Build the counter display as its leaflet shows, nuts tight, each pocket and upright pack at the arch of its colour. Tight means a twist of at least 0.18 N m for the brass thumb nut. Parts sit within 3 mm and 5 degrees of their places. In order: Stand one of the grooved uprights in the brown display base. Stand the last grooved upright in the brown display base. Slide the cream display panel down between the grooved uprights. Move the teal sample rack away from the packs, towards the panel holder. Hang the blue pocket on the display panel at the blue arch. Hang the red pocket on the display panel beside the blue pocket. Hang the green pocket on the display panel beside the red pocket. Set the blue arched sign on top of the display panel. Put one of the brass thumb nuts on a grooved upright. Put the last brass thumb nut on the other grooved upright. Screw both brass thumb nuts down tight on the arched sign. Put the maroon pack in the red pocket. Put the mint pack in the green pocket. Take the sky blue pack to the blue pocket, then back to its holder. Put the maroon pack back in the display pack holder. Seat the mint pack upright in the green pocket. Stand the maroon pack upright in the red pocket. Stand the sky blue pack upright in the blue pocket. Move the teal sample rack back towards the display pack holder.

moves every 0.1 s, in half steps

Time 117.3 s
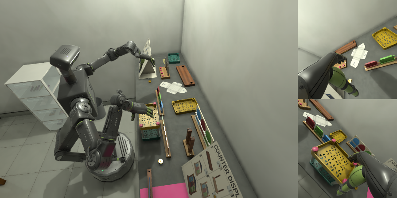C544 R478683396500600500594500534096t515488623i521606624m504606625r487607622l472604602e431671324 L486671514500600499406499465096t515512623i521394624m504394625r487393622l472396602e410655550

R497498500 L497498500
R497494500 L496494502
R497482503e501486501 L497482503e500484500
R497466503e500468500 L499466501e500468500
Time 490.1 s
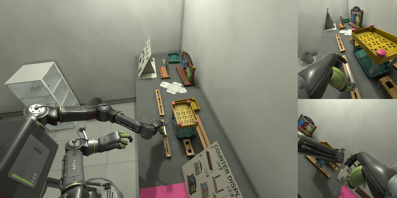C544 R462665341551584519579446530039t515520624i523574625m507574625r490540566l479539559e444620255 L511714390548587505510500400046t515495624i515411625m506457573r490460565l479461559e422667393

Lt500491500i501509500m500500497l501500497
Lm500500497r500500497
L497496497m500500497r500500497l501500498
L497492497t501491500m500500497l500500498
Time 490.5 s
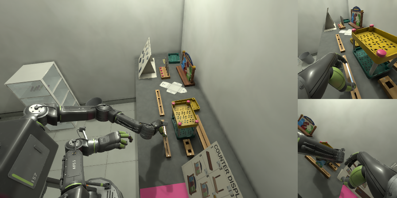C544 R462665341551584519579446530039t515520624i523574625m507574625r490540566l479539559e444620255 L511714389548588505509500400045t515495624i515411625m506457569r491460562l479461556e422667393

L499486499m500500497r500500497l500500498
L497478500
L496472499m500500497l500499498
L497464497m500499498r499499498
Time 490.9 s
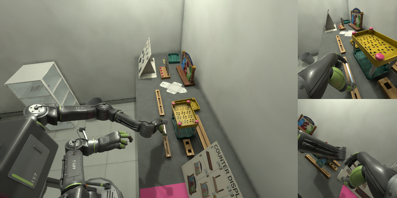C544 R462665341551584519579446530039t515520624i523574625m507574625r490540566l479539559e444620255 L511710390548587505510500400046t515495624i515411625m506457566r491460559l479460554e422666394

L497454500
L496444504e505474515
L492434514e503468523
L485426530500500497500r500498499l500499499
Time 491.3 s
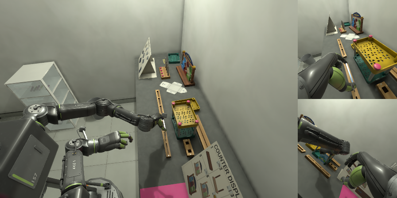C544 R462665341551584519579446530039t515520624i523574625m507574625r490540566l479539559e444620255 L510697392549587505509500400046t515495624i515411625m506456565r490459558l479460553e422661398

L483422544501500496500
L480420553501500496500
L477420556500500497500
L476418557500498494500e479466546
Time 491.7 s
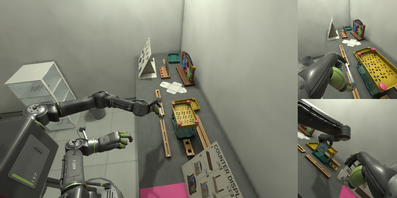C544 R462665342551584519579446530039t515520624i523574625m507574625r490540566l479539559e444620255 L506680404551586505510500400046t515495624i515411625m506456565r490458557l478459552e418655408

L477418556e481462540
L477418556501500496500e481462537
L476418554501500496500
L476418557501498496500
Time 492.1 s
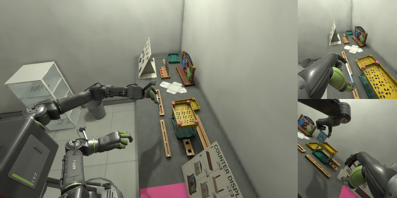C544 R462665341551584519579446530039t515520624i523574625m507574625r490540566l479539559e444620255 L502662417554584506511500401046t515495624i515411625m506456565r490458557l478459552e413647417

L476418557501498496500
L479422554500500494500
L480428547501500496500
L485446533
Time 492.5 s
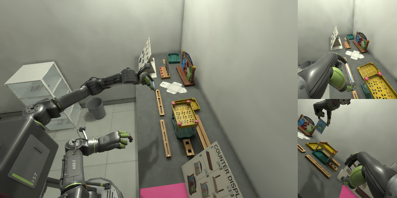C544 R462665342551584519579446530039t515520624i523574625m507574625r490540566l479539559e444620255 L498646429557582507511500401046t515495624i515411625m506456565r490458557l478459552e409641423

L491464521500498497500
L495482509
hold
hold
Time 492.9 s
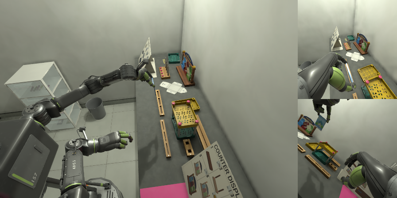C544 R462665341551584519579446530039t515520624i523574625m507574625r490540566l479539559e444620255 L497643431557582506512500401046t515495624i515411625m506456565r490458557l478459552e408639424

hold
B501501500
B504505500
B509511500
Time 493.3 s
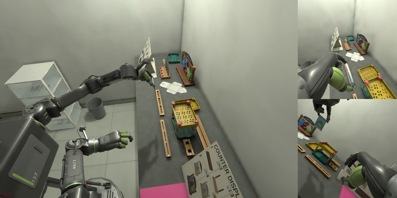C544 R463665342551584519579446530039t515520624i523574625m507574625r490540566l479539559e445620256 L498643432558581507512500401046t515495624i515411625m506456565r490458557l478459552e408639425

B514518499
B519524499
B523529499
B527533500
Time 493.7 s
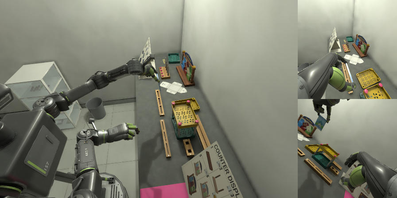C544 R471665354551584519579446530039t515520624i523574625m507574625r490540566l479539559e452620266 L506644444557582507511500401046t515495624i515411625m506456565r490458557l478459552e416639435

B531538499
B534543499
B536545499
B539549499
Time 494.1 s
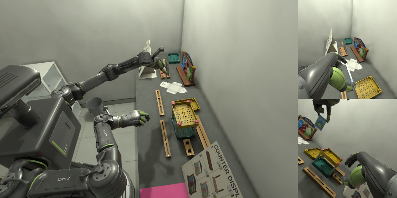C544 R484665374551584519579446529039t515520624i523574625m507574625r490540566l479539559e464620285 L520643464557582506511500401046t515495624i515411625m506456565r490458557l478459552e429639454

B542552499
B544554499
B544554499
B545556498
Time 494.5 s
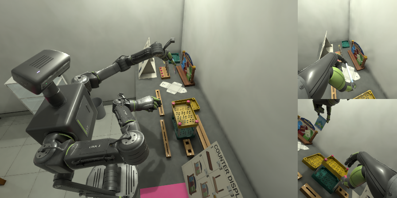C544 R502665400551584519579446529039t515520624i523574625m507574625r490540566l479539559e481620310 L537644489557582506511500401046t515495624i515411625m506456565r490458557l478459552e446639479

B544556498
B544554499
B543553499
B541551499
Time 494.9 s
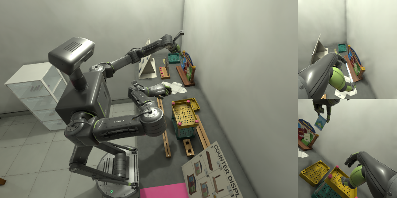C544 R519665425551584518579446529039t515520624i523574625m507574625r490540566l479539559e498620335 L555644514557582506510500401046t515495624i515411625m506456565r490458557l478459552e463639505

B539549499
B536545499
Lt502491500 B533541499
B530537499
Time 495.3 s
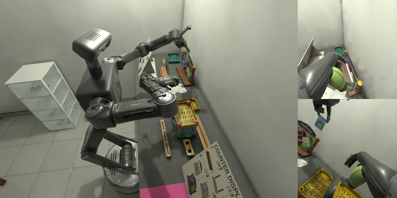C544 R532665445551584518579446529039t515520624i523574625m507574625r490540566l479539559e512620356 L569644534558582506510500401046t516495624i515411625m506456565r490458557l478459552e478639526

B527533499
B522527499
B518522499
B513517500
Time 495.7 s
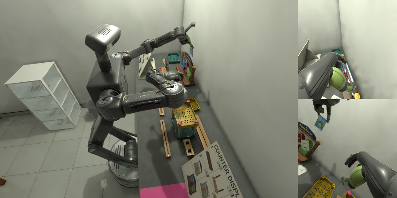C544 R541665457551584518579446528039t515520624i523574625m507574625r490540566l479539559e521620369 L577644546557582505510500400046t517495624i515411625m506456565r490458557l478459552e487639539

B508511500
B504505500
hold
Lt499491500i500509501
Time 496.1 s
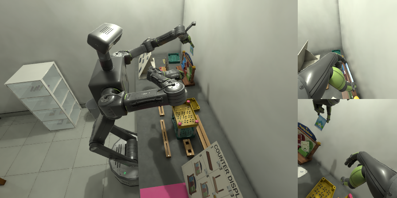C544 R542665459551584518579446528039t515520624i523574625m507574625r490540566l479539559e523620372 L578643548558582506510500400046t517495624i515411625m506456565r490458557l478459552e489639542

hold
hold
hold
hold
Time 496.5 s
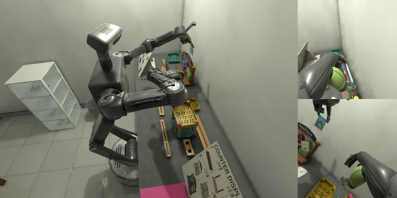C544 R542665459551584518579446528039t515520624i523574625m507574625r490540566l479539559e523620373 L579644548557582506510500400046t515495624i515411626m506456565r490458557l478459552e489639542

hold
hold
hold
Le496488504
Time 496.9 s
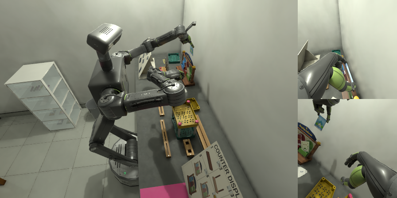C544 R542665459551584518579446528039t515520624i523574625m507574625r490540566l479539559e523620373 L579644548558582506510500400046t515495624i515411626m506456565r490458557l478459552e489639542

Le490472510
Re500498500 Le489464512
Le489462509
Le492466506
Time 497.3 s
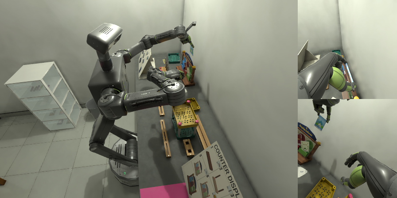C544 R542665459551584518579446528039t515520624i523574625m507574625r490540566l479539559e523619373 L579644548558582506510500401046t515495624i515411626m506456565r490458557l478459552e487632545

Le489464506
Le492464503
Le489462503
Le492462500
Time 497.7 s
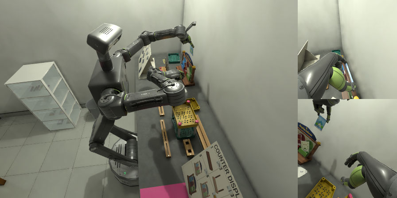C544 R542665459551584518579446528039t515520624i523574625m507574625r490540566l479539559e523619373 L579644548558582505510500400046t515495624i515411626m506456565r490458557l478459552e484624546

hold
L497496497e500486497
hold
hold
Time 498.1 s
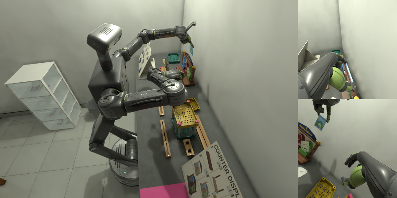C544 R542665459551584518579446528039t515520624i523574625m507574625r490540566l479539559e523619373 L579644548558582505510499400046t515495624i515411626m506456565r490458557l478459552e483620546

hold
hold
R503502500499498501500 L492504509
R509508503499494504500 L485512524501500499500
R519518507497490509500 L474526545501500496500
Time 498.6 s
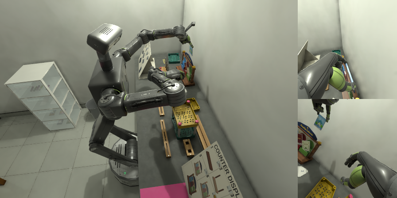C544 R543666460549585519579447530039t515520624i523574625m507574625r490540566l479539559e523620372 L577645550558581506510500400046t515495624i515411626m506456565r490458557l478459552e481621548

R524524509495486511500 L465538563501498496500
R527528512493484513500 L461544573500498494500
R527526509495484511500 L461548576500500494500
R521518507496488510500 L461552576503500494500e441522530
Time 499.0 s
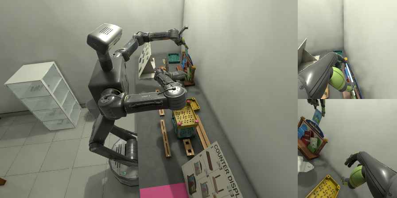C544 R549673462539590519580456541039t515520624i523574625m507574625r490540566l479539559e523622368 L570655566561579506510500401046t515495624i515411626m506456565r490458557l478459552e469627555

R513510504499492507500 L464556573501500496500
L469560570500498494500
R500500497 L473566566500498494500
L487572548501500496500
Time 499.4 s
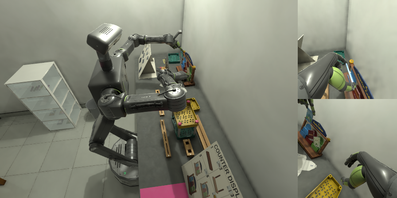C544 R551674463536591520580459545039t515520624i523574625m507574625r490540566l479539559e523623367 L563669582564577507511500401046t515495624i515411626m506456565r490458557l478459552e459632560

L499582533501500496500
L510584515
L516582507500498497500e528516491
L513560501
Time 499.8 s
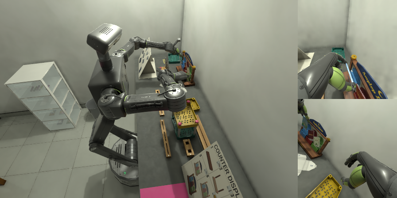C544 R551674463536591520580459544039t515520624i523574625m507574625r490540566l479539559e523623367 L565688587565575507511500401046t515495624i515411626m506456565r490458557l478459552e461637559

L506536500501500499500
L500514500
hold
hold
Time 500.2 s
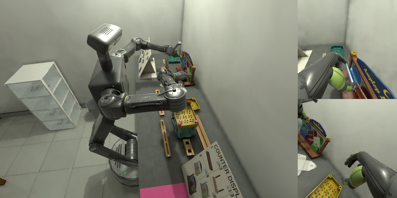C544 R551674463536591520580459544039t515520624i523574625m507574625r490540566l479539559e523623367 L566693588566575508511500401046t515495624i515411626m506456565r490458557l478459552e463638558

hold
hold
hold
hold
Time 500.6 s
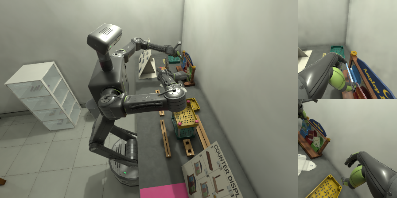C544 R551674463536591520580459544039t515520624i523574625m507574625r490540566l479539559e523623367 L566693588566575508511500401046t515495624i515411626m506456565r490458557l478459552e463638558

hold
hold
L500498506491500497500
L503500511486502495500
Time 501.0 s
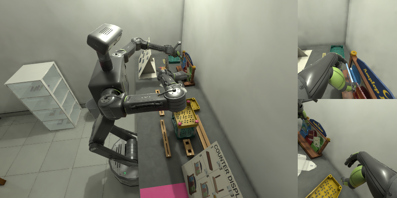C544 R551674463536591520580459544039t515520624i523574625m507574625r490540566l479539559e523623367 L566693588566575506511498401046t515495624i515411626m506456565r490458557l478459552e463638558

L505504513486502495500
L506506508490500496500
L504508501496500499500
L501508499
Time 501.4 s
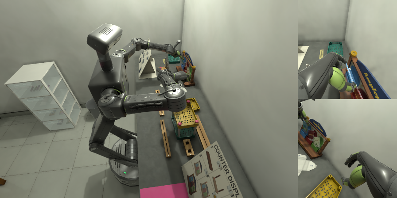C544 R551674463536591520580459544039t515520624i523574625m507574625r490540566l479539559e523623367 L568695590568573500510490401046t515495624i515411626m506456565r490458557l478459552e464639558

L497506500
L497506500503500500500
L497506497507498501500
L500508492509498503500
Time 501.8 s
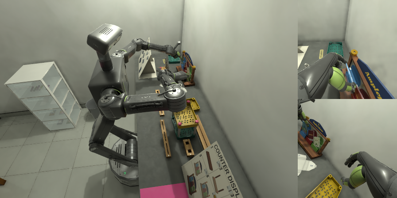C544 R551674463536591520580459544039t515520624i523574625m507574625r490540566l479539559e523623367 L568697591568573502511492401046t516495624i515411626m506456565r490458557l478459552e465640558

L500510489507498501500
L500508489504498501500t498491500i501509500
L500504492504500501500
hold
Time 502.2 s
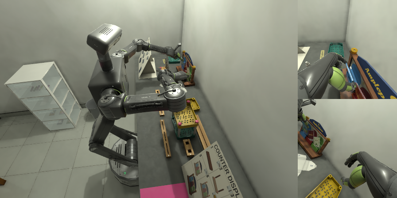C544 R551674463536591520580459544039t515520624i523574625m507574625r490540566l479539559e523623367 L568699589567574505512496401046t516494624i515411625m506456565r490458557l478459552e466641557

hold
hold
L501506496499500504500
L506512494497502509500
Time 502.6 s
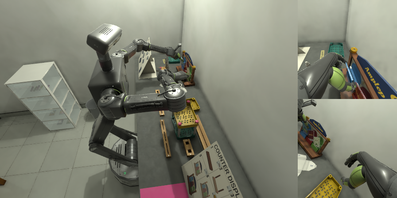C544 R551674463536591520580459544039t515520624i523574625m507574625r490540566l479539559e523623367 L568700589566575505512496401046t515494624i515410625m506456565r490458557l478459552e467641557

L510516496498502514500
L514514497496502518500
L516510498498500520500
L516506498498500520500
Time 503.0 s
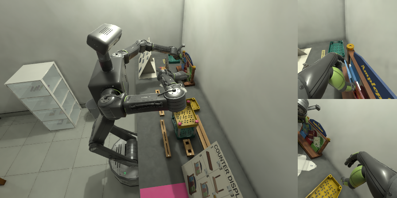C544 R551674463536591520580459544039t515520624i523574625m507574625r490540566l479539559e523623367 L571703589555583503512495401046t514494624i515410625m506456565r490458557l478459552e473641554

L514506497498500520500
L514504497498500520500
L514504497499500518500t501492500
L511504497500500514500
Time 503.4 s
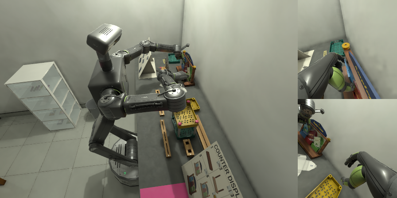C544 R551674463536591520580459544039t515520624i523574625m507574625r490540566l479539559e523623367 L573704590543590501512495401046t512494624i515410625m506456565r490458557l478459552e482642548

L506508497t504492500
L501510496
Lt506491501
L498506496500498497500
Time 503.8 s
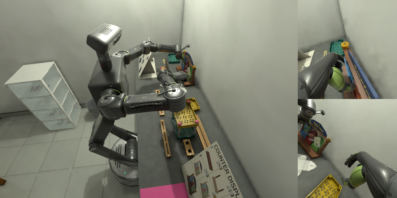C544 R551674463536591520580459544039t515520624i523574625m507574625r490540566l479539559e523623367 L573705590541591501512495401047t512495624i515410625m506456565r490458557l478459552e484642547

hold
L498502496501500496500t507491500i500509500
L498502496
L498502496501498496500
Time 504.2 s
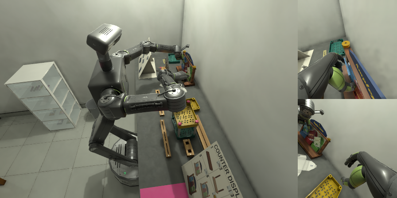C544 R551674463536591520580459544039t515520624i523574625m507574625r490540566l479539559e523623367 L573706589543590500512495401047t514495624i515410625m506456565r490458557l478459552e482642548

hold
hold
L500498497503500497500
L498498496503500494500
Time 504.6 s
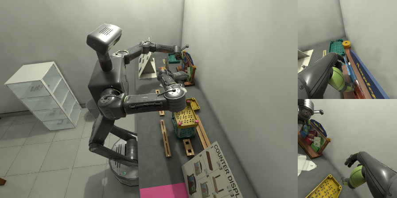C544 R551674463536591520580459544039t515520624i523574625m507574625r490540566l479539559e523623367 L573706589545589501511495401046t514495624i515410625m506456565r490458557l478459552e481642548

L496498496501498493500
L496498496501498490500
L496496496501498490500e492496506
L494496497501498490500
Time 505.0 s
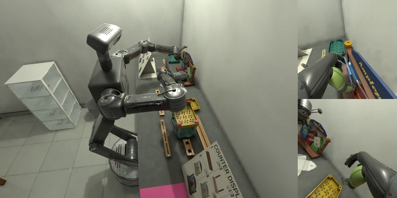C544 R551674463536591520580459544039t515520624i523574625m507574625r490540566l479539559e523623367 L572706589550586502512495401046t516495624i515410625m506456565r490458557l478459552e478642551

L494494497503500489500
L493492496503500489500
L491490497501498490500
L491490497501498490500t501491501i500509501
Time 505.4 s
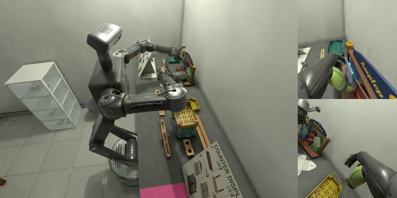C544 R551674463536591520580459544039t515520624i523574625m507574625r490540566l479539559e523623367 L571705589557582503512495401046t518495624i515410625m506456565r490458557l478459552e475642553

L490488499501500490500
L489488497501500490500
L483486498t499491500
L477482495501500496500
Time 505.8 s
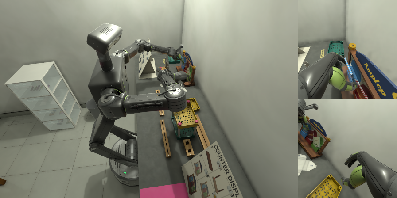C544 R551674463536591520580459544039t515520624i523574625m507574625r490540566l479539559e523623367 L569703589561579503511495401046t517495625i514411625m506456565r490458557l478459552e470641555

L469480495
L462480494
L464482494
L472486495
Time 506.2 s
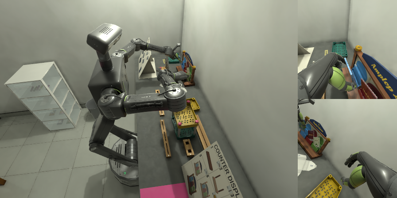C544 R551674463536591520580459544039t515520624i523574625m507574625r490540566l479539559e523623367 L562699588562578504511496401046t516495624i514411625m506456565r490458557l478459552e462640559

L483490495
hold
hold
hold
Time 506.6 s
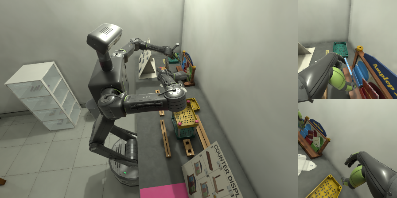C544 R551674463536591520580459544039t515520624i523574625m507574625r490540566l479539559e523623367 L561699588562578504511496401046t516495624i514411625m506456565r490458557l478459552e460639559

Lt499491500i501509500
L497494497
L497484497
L499470499
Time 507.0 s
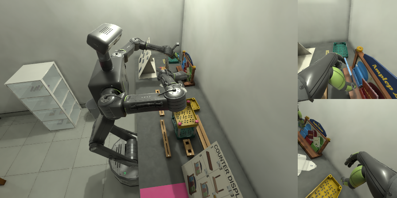C544 R551674463536591520580459544039t515520624i523574625m507574625r490540566l479539559e523623367 L561697588562579504511496401046t515495624i515411625m506456565r490458557l478459552e460639559

L499450499
L497432497
L497424497e493478504
L497424497e494478503
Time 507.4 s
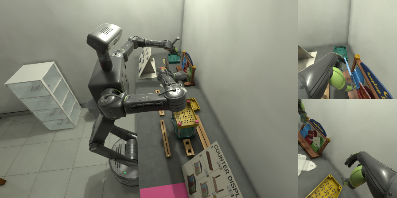C544 R551674463536591520580459544039t515520624i523574625m507574625r490540566l479539559e523623367 L561683588562578504511496401046t515495624i515411625m506456565r490458557l478459552e458635560

L497442497e499488501
L497464497e501494499
L499480499e501494499
hold
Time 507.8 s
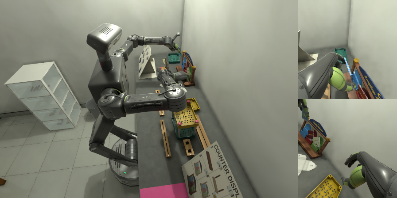C544 R551674463536591520580459544039t515520624i523574625m507574625r490540566l479539559e523623367 L561676588562578504511496401046t515495624i515411625m506456565r490458557l478459552e457633560

hold
hold
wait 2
B497497500
B492492500
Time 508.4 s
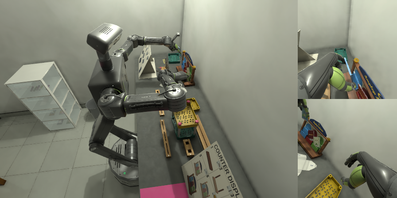C544 R551675463535591520580459545039t515520624i523574625m507574625r490540566l479539559e523623367 L560677587562579503511495401046t515495624i515411625m506456565r490458557l478459552e457633560

B486486500
B481480500
B476474500
B471470500
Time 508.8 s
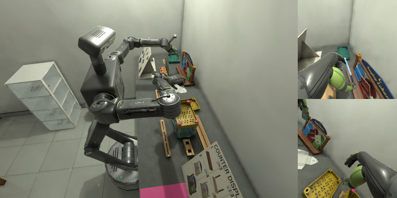C544 R542674452536591520580459544039t515520624i523574625m507574625r490540566l479539559e515623357 L551676577562578504511496401046t515495624i515411625m506456565r490458557l478459552e449633551

B467465501
B463461501
B460458500
B456455500
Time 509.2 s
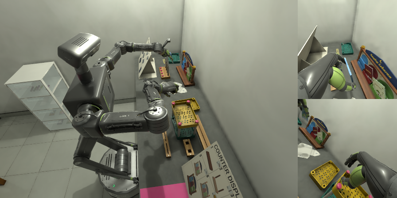C544 R527674434536591520580459545039t515520624i523574625m507574625r490540566l479539559e501623340 L536676558562578504511496401046t515495624i515411625m506456565r490458557l478459552e435633533

B455452500
B453450501
B452449501
B451449500
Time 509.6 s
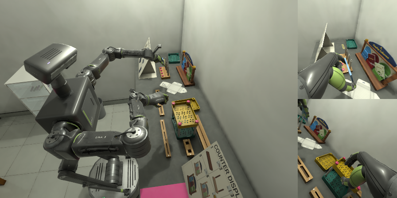C544 R508674410536591520580459545039t515520624i523574625m507574625r490540566l479539559e483623317 L517676535562578504512496401046t515495624i515411625m506456565r490458557l478459552e416633510

B451449500
B453451500
B455453501
B456454500
